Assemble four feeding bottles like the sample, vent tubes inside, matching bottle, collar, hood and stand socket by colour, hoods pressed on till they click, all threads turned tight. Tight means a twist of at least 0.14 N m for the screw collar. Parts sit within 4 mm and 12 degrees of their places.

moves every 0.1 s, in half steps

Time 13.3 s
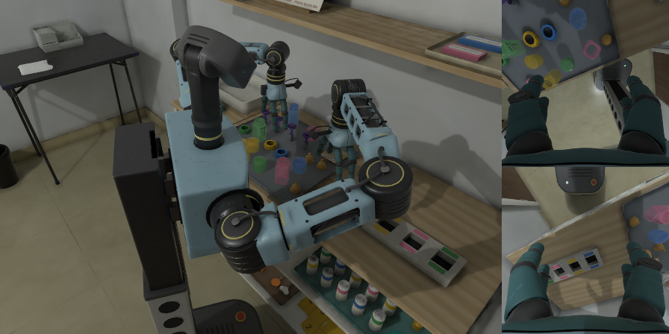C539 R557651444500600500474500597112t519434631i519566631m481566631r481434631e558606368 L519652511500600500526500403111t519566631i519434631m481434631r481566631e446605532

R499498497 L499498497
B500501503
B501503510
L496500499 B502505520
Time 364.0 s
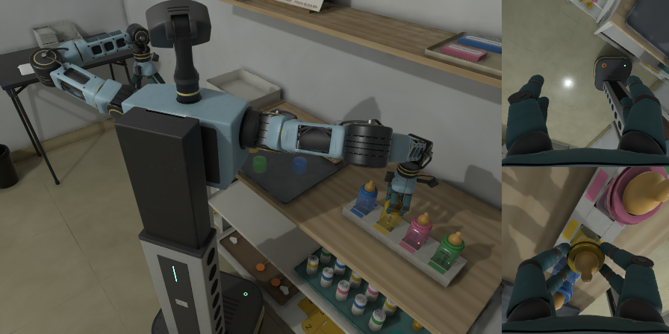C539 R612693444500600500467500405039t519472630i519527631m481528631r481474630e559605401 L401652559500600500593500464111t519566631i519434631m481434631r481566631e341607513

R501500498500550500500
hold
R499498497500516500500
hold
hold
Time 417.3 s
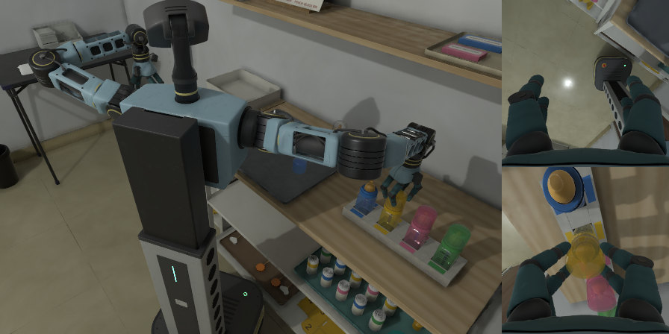C539 R612684445502600500593499536037t520474630i519527631m481527631r481473630e556608397 L400652559500600500593500464111t519566631i519434631m481434631r481566631e341607513

hold
R503528499
R502518501
R502506501
R502496501e497506495
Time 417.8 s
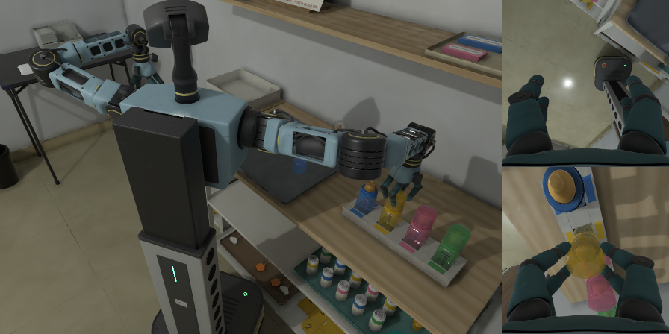C539 R612684445501600500593499536038t520474630i519528631m481528631r481474630e556608397 L400652559500600500593500464111t519566631i519434631m481434631r481566631e341607513

R500490500
R500488500
R498486499
hold
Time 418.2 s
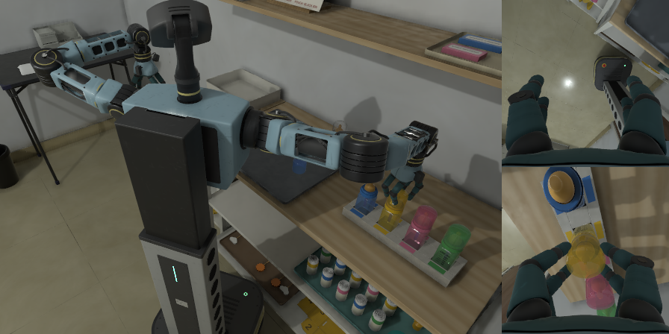C539 R612682445500600500593500536038t520474630i519528631m481528631r481473630e556609396 L401651559500600500593500464111t519566631i519434631m481434631r481566631e341607513

hold
hold
hold
R498504499
R498508499
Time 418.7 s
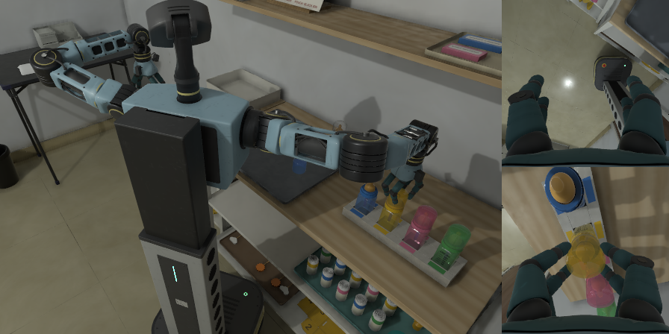C539 R612682445500600500593500536038t520474630i519528631m481528631r481473630e556609396 L401652559500600500593500464111t519566631i519434631m481434631r481566631e341607513

R498510499
R498508499t499519494i500469488m500469488r500529489
Rt500507499i500489498m500489498r500511498
R498502499t500499500i500501500m500501500r500499500
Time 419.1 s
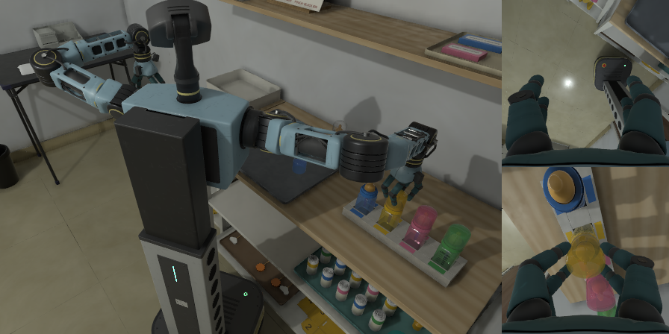C539 R612684445500600500593500536039t520473630i519528631m481528631r481473630e556609396 L401652559500600500593500464111t519566631i519434631m481434631r481566631e341607513

Rt500497500i500503500m500503500r500497500
Rt500495500i500505500m500505500r500495500
Rt499492500i500507500m500507500r500493500
Rr500493500
